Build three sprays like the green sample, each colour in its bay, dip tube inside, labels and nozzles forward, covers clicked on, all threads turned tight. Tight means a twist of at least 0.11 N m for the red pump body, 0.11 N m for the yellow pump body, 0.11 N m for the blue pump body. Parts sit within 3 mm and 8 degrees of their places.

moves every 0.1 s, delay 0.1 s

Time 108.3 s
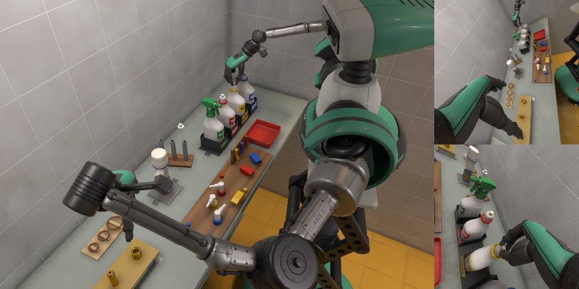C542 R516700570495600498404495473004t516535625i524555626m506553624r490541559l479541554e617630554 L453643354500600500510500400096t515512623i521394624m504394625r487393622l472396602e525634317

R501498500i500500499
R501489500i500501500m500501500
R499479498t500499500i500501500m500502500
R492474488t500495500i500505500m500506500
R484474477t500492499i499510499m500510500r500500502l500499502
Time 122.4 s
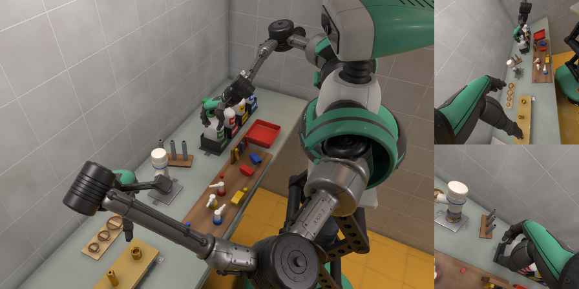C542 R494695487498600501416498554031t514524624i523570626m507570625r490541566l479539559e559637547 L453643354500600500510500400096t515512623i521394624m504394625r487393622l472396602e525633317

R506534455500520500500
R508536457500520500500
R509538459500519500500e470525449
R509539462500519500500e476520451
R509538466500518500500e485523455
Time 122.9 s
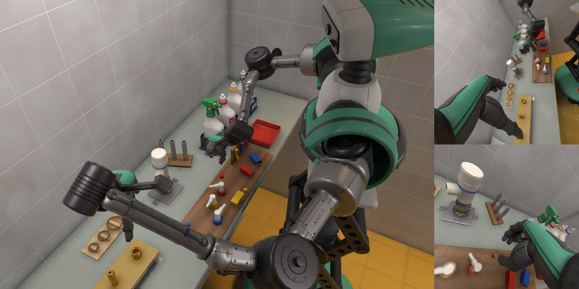C542 R498716461499600502443498582031t514524624i523570626m507570625r490541566l479539559e538652522 L453643354500600500510500400096t515512623i521394624m504394625r487393622l472396602e525633317

R508534475500515500500
R506527484500511500500
R503515493499506500500
hold
R500500501
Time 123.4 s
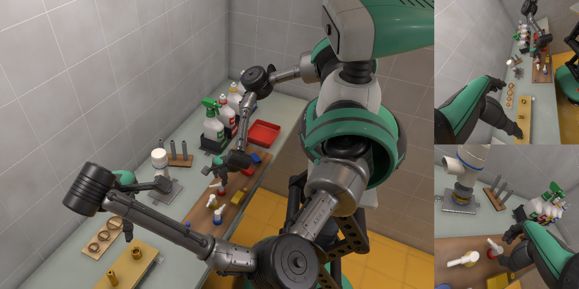C542 R501729451500600502461498592031t514524624i523570626m507570625r490541566l479539559e534662506 L453644354500600500510500400096t515512623i521394624m504394625r487393622l472396602e525633317

hold
R500501500
R500509501
R501519502500501500500
R502523502
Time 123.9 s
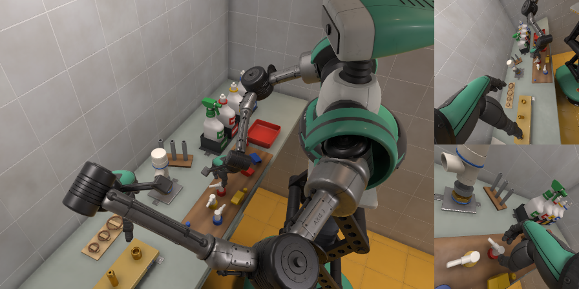C542 R500731452500600501462499592031t514524624i523570626m507570625r490541566l479539559e534663506 L453643354500600500510500400096t515512623i521394624m504394625r487393622l472396602e525633317

R501522502t501503500i500496500m500497500
R501517501t501505500i500494500m500495500e501504496
R500510501t500505500i500494500
R500504500t500504500i500494500m500495500
Rt500504500i500494500m500495500
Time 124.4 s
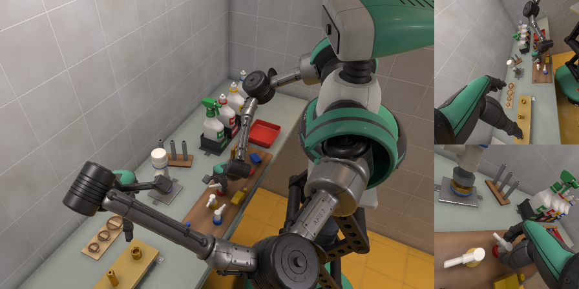C542 R501741452500600501462499593021t515529624i523564626m507565625r490541566l479539559e536666504 L453643354500600500510500400096t515512623i521394624m504394625r487393622l472396602e525633317

Rt500504500i500494500m500495500
Rt500499500i500498499m500495500
R500500501501501500500t500501500i500497499m500499500
Rt501510497i499494498m499497498r500500499l500501500
R501500500500500500500t502519495i499491498m499495497r500500497l500501498
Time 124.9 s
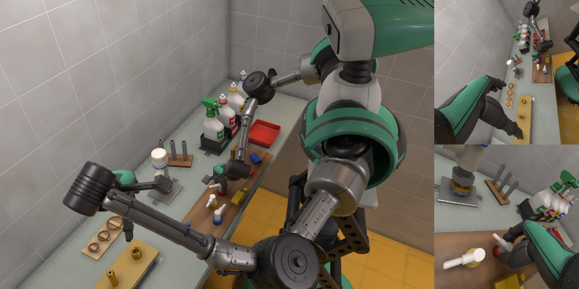C542 R501741453500600502463498593016t515529625i524559626m507560626r490541566l479539559e536666504 L453643354500600500510500400096t515512623i521394624m504394625r487393622l472396602e525633317

Rt502521493i498490497m499492496l501500497
Ri498489496r500500497l501501497
R500500500t502520494i497488496m500491497r500500497l501501498
R500498500t503520493m500491496l500500498
R499489501500498500500r499500497l500500498
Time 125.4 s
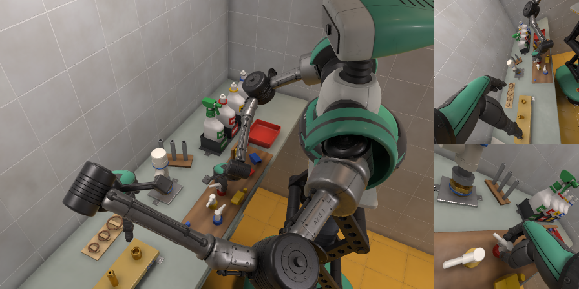C542 R501741452500600502463498593012t514532624i524559626m506560625r491541562l479540556e536666504 L453643354500600500510500400096t515512623i521394624m504394625r487393622l472396602e525633317

R497479503500494500500t503521493i498487495l500500498
R492468510500486500500r500500497l500501498
R487461517500478499500t503521492m500491496r500501497l500501498e497466533
R484458522499473499500e501459540
R484457525499472499500e509459543
